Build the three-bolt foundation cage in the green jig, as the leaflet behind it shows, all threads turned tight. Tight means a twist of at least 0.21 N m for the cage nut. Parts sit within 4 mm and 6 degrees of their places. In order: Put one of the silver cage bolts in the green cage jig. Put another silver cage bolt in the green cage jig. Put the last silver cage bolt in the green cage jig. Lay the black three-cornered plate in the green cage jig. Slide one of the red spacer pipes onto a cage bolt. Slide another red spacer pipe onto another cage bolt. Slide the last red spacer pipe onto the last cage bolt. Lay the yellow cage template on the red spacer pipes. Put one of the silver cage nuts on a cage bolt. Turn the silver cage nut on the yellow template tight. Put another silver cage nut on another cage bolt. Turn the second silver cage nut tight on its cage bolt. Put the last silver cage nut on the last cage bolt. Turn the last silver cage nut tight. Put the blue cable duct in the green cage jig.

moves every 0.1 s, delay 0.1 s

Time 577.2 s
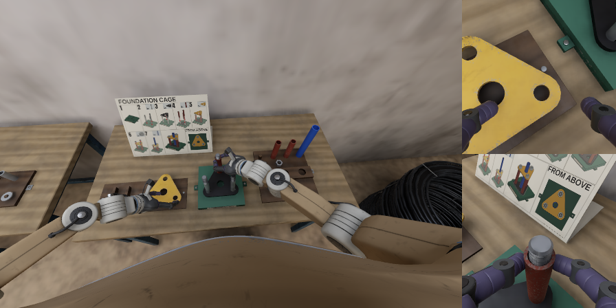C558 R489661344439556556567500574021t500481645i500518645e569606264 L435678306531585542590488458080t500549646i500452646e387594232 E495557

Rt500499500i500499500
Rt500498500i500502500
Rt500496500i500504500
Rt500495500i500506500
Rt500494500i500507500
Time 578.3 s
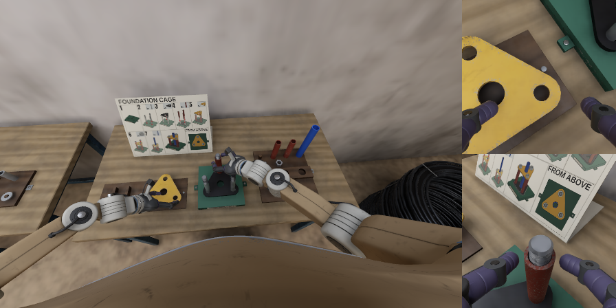C558 R489661344439556556567500574039t500472646i500528647e569606264 L435678307531585542590488458080t500549646i500452646e387594232 E495557

R509473492
R513464489
R516463490499501500500t500495500i500504500e522501493
R525471496500504500500
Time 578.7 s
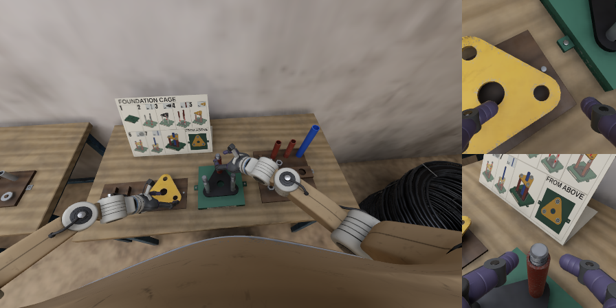C558 R493649340439557556568500573040t500471646i500528647e577608261 L435678307531585542590488458080t500549646i500452646e387594232 E495557

R535481503500508501500i500504500
R544492509500511501500
R550498512500513500500
R553503513500514500500
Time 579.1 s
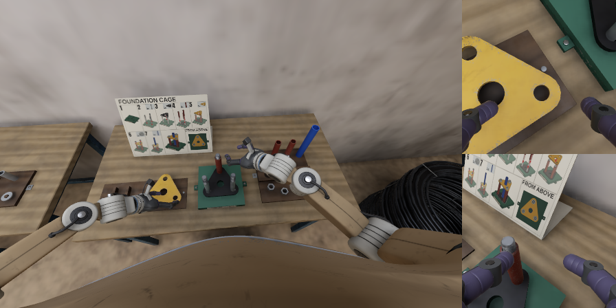C558 R510644344448557564578501563048t500467646i500532647e586608256 L435678307531585542590488458080t500549646i500452646e387594233 E495557

R554506514500514500500e520497491
R552509514501514500500e517497492
R552514514501514500500e513498492
R550517512500514500500e509499493
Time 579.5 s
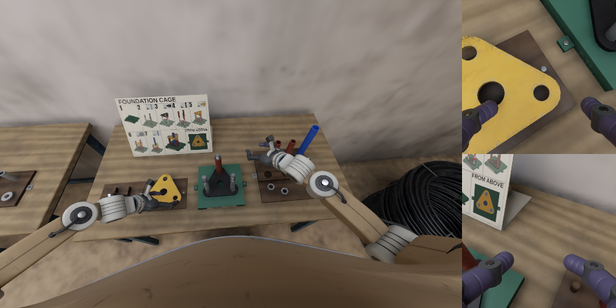C558 R531648350461556573588501547048t500467646i500532647e593607252 L435678307531585542590488458080t500549646i500452646e387594233 E495557

R551519512500514500500
R549519513501513500500
R546518512501512499500
R537514509500510499500
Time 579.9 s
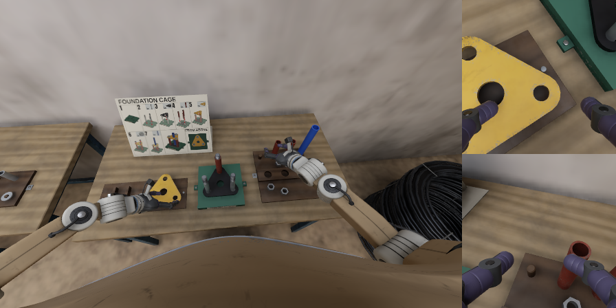C558 R550656356473556578595501532048t500467646i500532647e595606250 L435678307531585542590488458080t500549646i500452646e387594233 E495557

R528510506500508500500
R515505503500505500500
hold
hold
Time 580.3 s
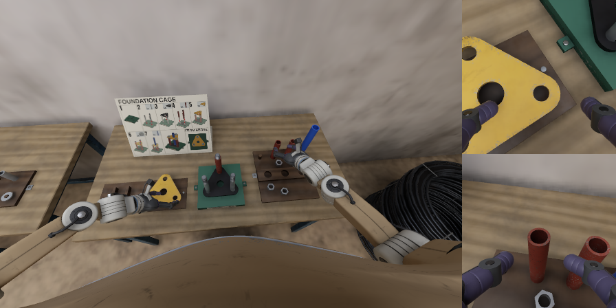C558 R560660358481556580597501523048t500467646i500532647e595606250 L435678307531585542590488458080t500549646i500452646e387594232 E495557

hold
hold
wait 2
R499499499
hold
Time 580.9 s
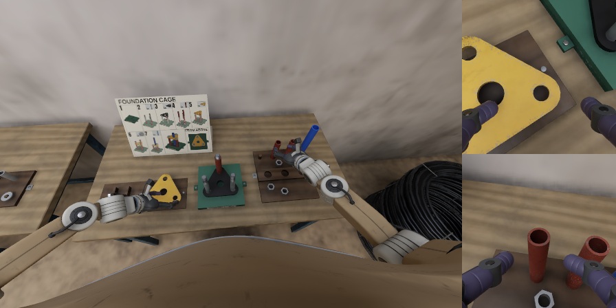C558 R559660358481556580597500523048t500467646i500532647e595606250 L435678307531585542590488458080t500549646i500452646e387594233 E495557

hold
R501498499
R501499500i500499500
R499503507t500506499i500491498
R497508513t500505500i500495500
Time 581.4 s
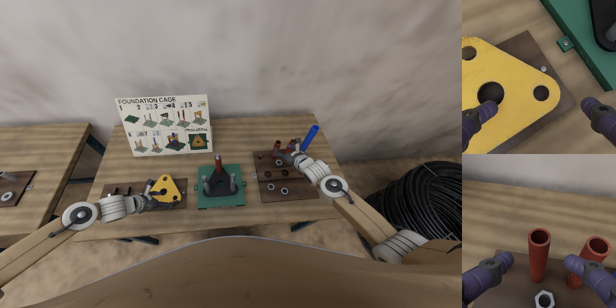C557 R559661359481556580597500523045t500468646i500530646e594606252 L435678307531585542590488458080t500549646i500452646e387594233 E495557

R497509515501500500500t500505500
R497508514t500508498i500488497
R498506511t500501500i500499500
R498505508i500502501
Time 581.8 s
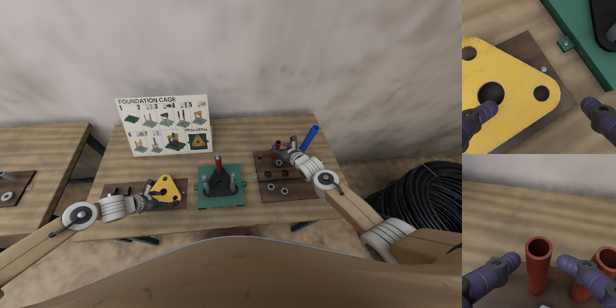C558 R558664365481556581597500523028t500476645i500521645e589606258 L435678307531585542590488458080t500549646i500452646e387594232 E495557

R499503505i500506502
R500501502
R500499501
hold
